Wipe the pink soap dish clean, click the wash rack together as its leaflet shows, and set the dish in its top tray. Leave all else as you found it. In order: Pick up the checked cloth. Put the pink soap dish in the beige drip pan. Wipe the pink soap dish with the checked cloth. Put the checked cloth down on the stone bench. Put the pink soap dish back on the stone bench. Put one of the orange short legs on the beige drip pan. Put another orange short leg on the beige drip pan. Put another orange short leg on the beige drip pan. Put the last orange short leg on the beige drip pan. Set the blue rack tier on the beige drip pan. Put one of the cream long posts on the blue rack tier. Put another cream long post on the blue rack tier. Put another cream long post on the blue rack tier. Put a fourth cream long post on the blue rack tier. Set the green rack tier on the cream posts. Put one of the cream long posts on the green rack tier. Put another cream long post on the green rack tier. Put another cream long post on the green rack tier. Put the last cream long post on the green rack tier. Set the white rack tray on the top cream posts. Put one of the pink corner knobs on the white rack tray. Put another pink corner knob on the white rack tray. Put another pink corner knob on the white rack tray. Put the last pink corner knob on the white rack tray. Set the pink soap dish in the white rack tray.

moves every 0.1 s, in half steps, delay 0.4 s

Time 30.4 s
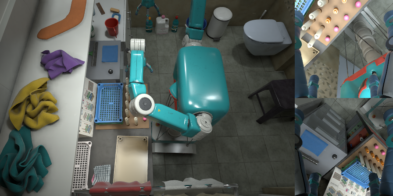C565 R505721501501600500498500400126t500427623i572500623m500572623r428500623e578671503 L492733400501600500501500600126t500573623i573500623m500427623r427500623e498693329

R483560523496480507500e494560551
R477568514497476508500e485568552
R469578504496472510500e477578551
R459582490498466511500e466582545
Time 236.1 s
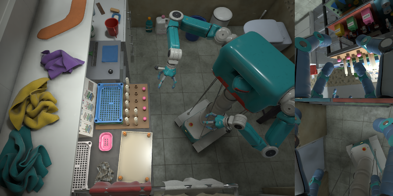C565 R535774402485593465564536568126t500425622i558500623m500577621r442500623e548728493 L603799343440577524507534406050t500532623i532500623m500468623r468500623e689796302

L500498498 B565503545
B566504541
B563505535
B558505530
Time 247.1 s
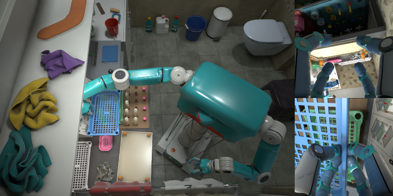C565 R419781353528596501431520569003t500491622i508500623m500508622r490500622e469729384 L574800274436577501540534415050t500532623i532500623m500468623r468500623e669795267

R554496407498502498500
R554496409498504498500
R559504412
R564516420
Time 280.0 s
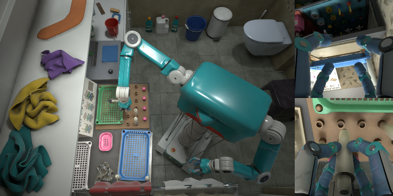C565 R471787364499600500568500574017t500486623i515500623m500516623r485500622e484706432 L574800274436577501540534415050t500532623i532500623m500468623r468500623e669796267

R498496415
R499498437500500500500
R501498468
R501498492
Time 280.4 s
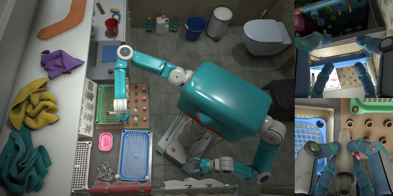C565 R470783342500600500568500574017t500486623i515500623m500516623r485500622e474718416 L574800274436577501540534415050t500532623i532500623m500468623r468500623e669796267

hold
hold
hold
hold
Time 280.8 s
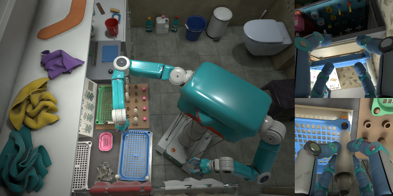C565 R470783331500600500568500574017t500486623i515500623m500516623r485500622e470725403 L574800274436577501540534415050t500532623i532500623m500468623r468500623e669796267

R492502501
R486508500
R490514499
R498520500
R502522500500500502500
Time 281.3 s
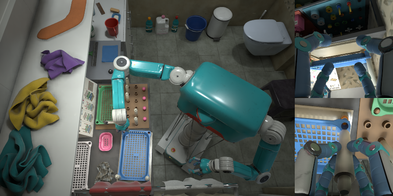C565 R470783331500600500568500574017t500486623i515500623m500516623r485500622e470725403 L574800274436577501540534415050t500532623i532500623m500468623r468500623e669796267

R502520502i484501491m501483492r513501494
R500520502
R500520500
R502518500i484501491m501484492r513501493
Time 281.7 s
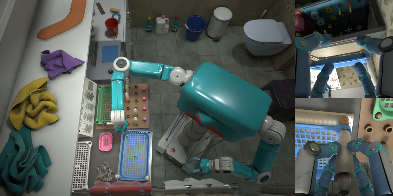C565 R467787330500600500568500574017t500486623i515500623m500516623r485500622e469727402 L574800274436577501540534415050t500532623i532500623m500468623r468500623e669796267

R500520502
hold
R499516504i485500492r514500493
R499506504
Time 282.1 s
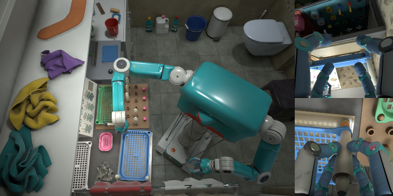C565 R468790330499600499568501574016t500486623i515500622m500516623r485500622e469728402 L574799275436577501540534415050t500532623i532500623m500468623r468500623e669796267

R499496504
R500496502
hold
hold
R500496500t500505498i492500497m500491497r507500497
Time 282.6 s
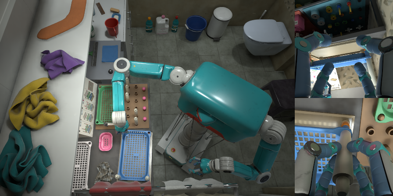C565 R468790330499600500568501574016t500486622i515500622m500516622r485500622e469729402 L574800275436577501540534415050t500532623i532500623m500468623r468500623e669796267

Rt500501500i499500500m500499500r501500500
Rt500499500i501500500m500501500r499500500
R500496500t500497499i502500499m500502499r497500499
Rt500496499i503500499m500503499r496500499
Rt500491500i508500500m500508500r491500500
Rt500486501i513500501m500515500r486500501
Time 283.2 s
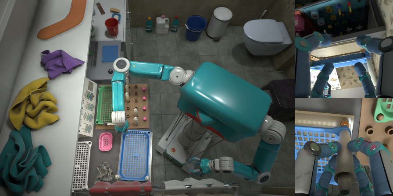C565 R468790331499600500568500574018t500485623i517500623m500517623r484500622e469728402 L574799274436577501540534415050t500532623i532500623m500468623r468500623e669796267

Rm500511501
Rt500493500i508500500m500507500
Rt500497500
R502492502i502500500
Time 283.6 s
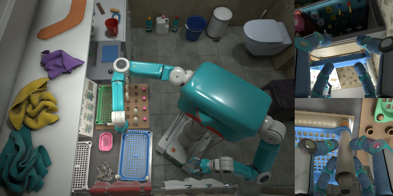C565 R467790330499600500568501574031t500478623i522500623m500523623r478500622e469728402 L574800274436577501540534415050t500532623i532500623m500468623r468500623e669796267

R502466502
R501436504
R501416518
R503414537
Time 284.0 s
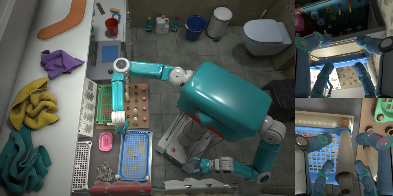C565 R467790330499600500568500574049t500469623i531500623m500532623r469500623e469728402 L574800274436577501540534415050t500532623i532500623m500468623r468500623e669796267

R504434569
R506460596
R507470608502500498500
R505476608
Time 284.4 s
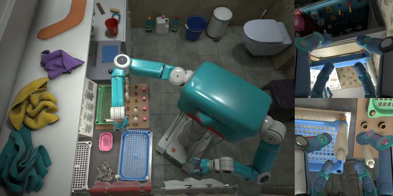C565 R467776333499600500568501573050t500468623i532500623m500532623r469500623e470723404 L574800274436577501540534415050t500532623i532500623m500468623r468500623e669796267

R505494604
R505516602
R504540596
R503558589e555460536
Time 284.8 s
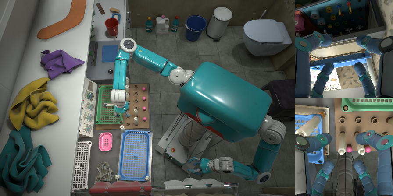C565 R469768351500600500568500573050t500468623i532500623m500532623r469500623e477711422 L574800275436577501540534415050t500532623i532500623m500468623r468500623e669796267

R502566585
R502566585
R504554573
R504538555
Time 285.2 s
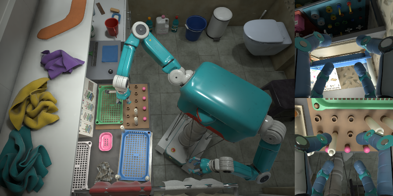C565 R470772375500600500568500573050t500468623i532500623m500532623r469500623e493696437 L574799275436577501540534415050t500532623i532500623m500468623r468500623e669796267

R502520531500500498500
hold
hold
hold
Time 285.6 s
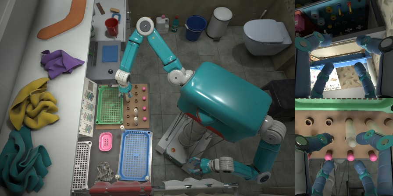C565 R471786392500600500568500573050t500468623i532500623m500532623r469500623e501690442 L574799275436577501540534415050t500532623i532500623m500468623r468500623e669796267

hold
R504518499t500504500i496500500m500496500r503500500
R506540499t500512500i488500500m500488500r511500500
R504562499t500512500i488500500
R502572500t500512500i488500500m500488500r511500500
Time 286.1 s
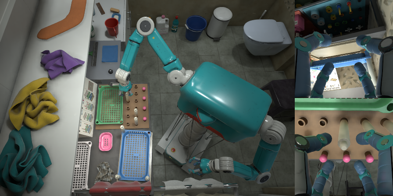C565 R471787394501600500568499573050t500468623i532500623m500532623r469500623e502690442 L574800274436577501540534415050t500532623i532500623m500468623r468500623e669796267

R500560500t500505500i492500500m500489500r511500500
R500540500500500502500t500505500i494500500m500495500r504500500
R500518500t500504500i495500500m500495500r505500500
R502504500t500503499i496500498m500496498r503500499
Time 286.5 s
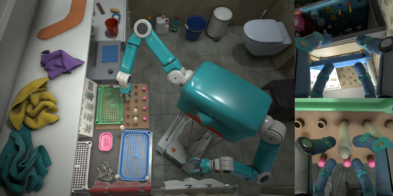C565 R471793394501600500568499573037t500476623i526500623m500526623r474500623e498693440 L574800274436577501540534415050t500532623i532500623m500468623r468500623e669796267

Rt500506496i490500494m500489494r510500495
Rt500510494i484500491m500483491r515500492
Rt500511494i484500491m500483491r516500492
hold
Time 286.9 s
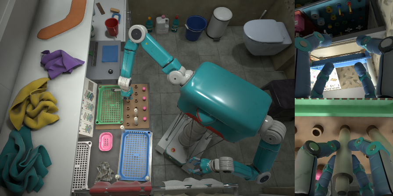C565 R472805394500600500568500573019t500484624i517500624m500517624r483500623e492698438 L574800274436577501540534415050t500532623i532500623m500468623r468500623e669796267

Rr514500493
hold
R500492500
R500468500
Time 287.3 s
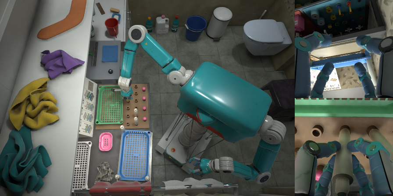C565 R472806394500600500568500573017t500485623i515500623m500515623r485500622e492698438 L574800274436577501540534415050t500532623i532500623m500468623r468500623e669796267

R505438497
R517418478
R528412458
R534412446e518490513
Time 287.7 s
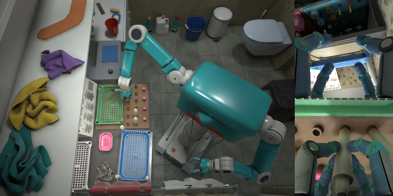C565 R472805394500600500568500573017t500485623i515500623m500515623r485500622e492698438 L574800274436577501540534415050t500532623i532500623m500468623r468500623e669796267

R537414443
R539416441
R539418441
R539414441
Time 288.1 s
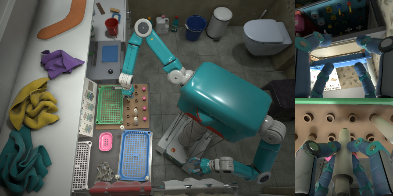C565 R476787387500600500568500573017t500485623i515500623m500515623r485500622e499691440 L574799274436577501540534415050t500532623i532500623m500468623r468500623e669796267

R539418439500500500500
R542440431
R545466424
R546506420
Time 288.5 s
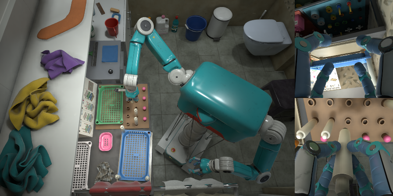C565 R484769374500600500568500573017t500485623i515500623m500515623r485500622e499692441 L574800274436577501540534415050t500532623i532500623m500468623r468500623e669795267

R546542422498500500500
R547560424
R547564426e452576386
R547564424e466572384
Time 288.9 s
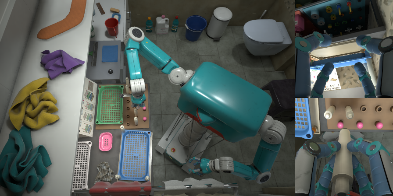C565 R493759358500600501568500574017t500485623i515500623m500515623r485500622e486701432 L574800274436577501540534415050t500532623i532500623m500468623r468500623e669795267

R545560428
R539552441
R529540456
R516520476
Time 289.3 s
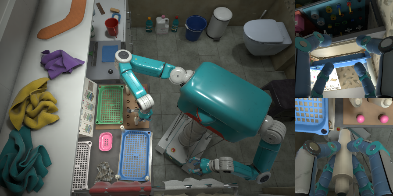C565 R503772341500600501568499574017t500485623i515500623m500515623r485500622e471719408 L574800275436577501540534415050t500532623i532500623m500468623r468500623e669795267

hold
hold
R502496502498500500500
R502498502
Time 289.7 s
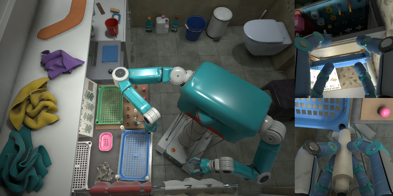C565 R510782330500600501568499574017t500485623i515500623m500515623r485500622e469732388 L574800274436577501540534415050t500532623i532500623m500468623r468500623e669796267

R496502499
R492506499
R496514499
R500520500
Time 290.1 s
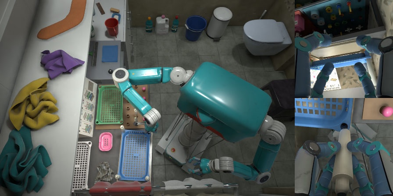C565 R511783329500600500568500574017t500485623i515500623m500515623r485500622e469732387 L574800274436577501540534415050t500532623i532500623m500468623r468500623e669796267

R500520500
R500520500
R502522500
R502520500
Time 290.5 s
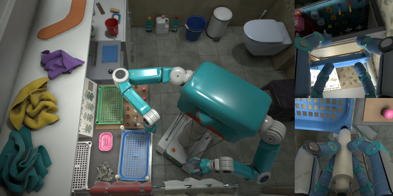C565 R510786329500600500568500574017t500485623i515500623m500515623r485500622e469733388 L574800274436577501540534415050t500532623i532500623m500468623r468500623e669796267

R500516502
R500518502i486500494r515500492
Ri485500492
R499514504
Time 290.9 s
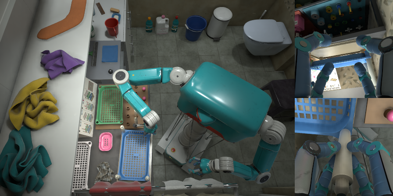C565 R510790328500600500567500574016t500485622i515500622m500515623r485500622e469736388 L574799274436577501540534415050t500532623i532500623m500468623r468500623e669796267

R499504504
R499496504
R502494502
hold
hold
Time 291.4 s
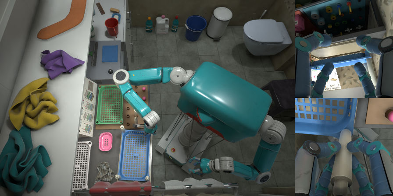C565 R510791328500600499567501574016t500485622i515500622m500515622r485500622e469737388 L574800275436577501540534415050t500532623i532500623m500468623r468500623e669796267

hold
Rt500505498i491500497m500492497r507500497
R500494500t500501500i499500500m500499500r501500500
Rt500499500i501500500m500501500r499500500
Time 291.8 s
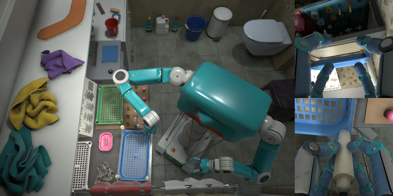C565 R510790329500600500568500574016t500485622i515500622m500515623r485500622e469737388 L574800274436577501540534415050t500532623i532500623m500468623r468500623e669796267

Rt500497499i502500499m500502499r497500499
Rt500496499i503500499m500503499r496500499
Rt500492500i508500500m500509500r492500500
Rt500487501i514500500m500514500r487500501
Ri511500500r488500501
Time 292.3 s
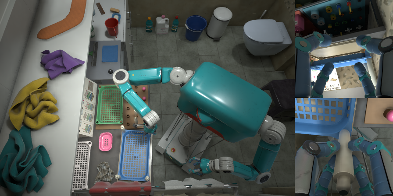C565 R510790329500600500567500574020t500483623i517500623m500517623r484500623e469736388 L574799274436577501540534415050t500532623i532500623m500468623r468500623e669796267

hold
Ri503500500
R502484502t500503500i498500500m500497500r503500500
R502456502t500507498i491500498m500490498r510500498
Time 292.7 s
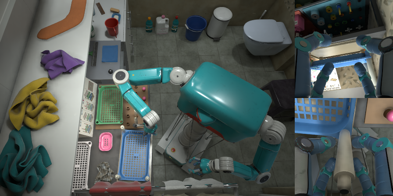C565 R510790329500600500567500574040t500473623i527500623m500526623r474500622e469736388 L574800274436577501540534415050t500532623i532500623m500468623r468500623e669796267

R502426502t500502500i499500500m500499500r501500500
R502406502i501500501m500501501r499500501
R489414519500500502500m500503501
R463450547501500506500i501500501
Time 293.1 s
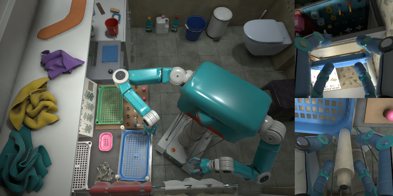C565 R510787329500600500567500574046t500471623i530500623m500530623r471500623e469736388 L574800274436577501540534415050t500532623i532500623m500468623r468500623e669796267

R441480572501500508500
R434494581501502510500
R431498583501502510500
R432498581501500510500
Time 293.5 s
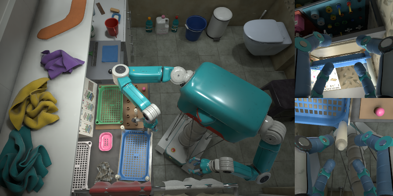C565 R508770331499600499567501574043t500472623i529500623m500528623r472500623e469726389 L574800274436577501540534415050t500532623i532500623m500468623r468500623e669796267

R432498581501498510500
R434500581501500510500
R434510579500500512500
R439530572499500510500
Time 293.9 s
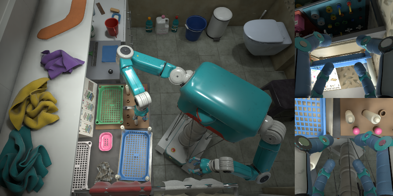C565 R493769348492600500568506573043t500472623i529500623m500529623r471500623e473716414 L574800274436577501540534415050t500532623i532500623m500468623r468500623e669796267

R444552563499500508500
R454574552499500508500
R461586543499500506500
R466590538501502506500
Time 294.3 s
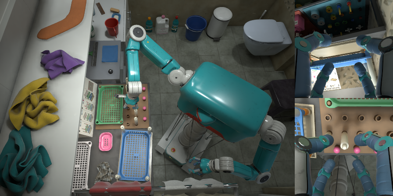C565 R478771366483599499567512574043t500472623i529500623m500529623r471500623e489699434 L574799275436577501540534415050t500532623i532500623m500468623r468500623e669796267

R469592536501502506500
R466592538499500506500
R471584536
R478566527499500504500
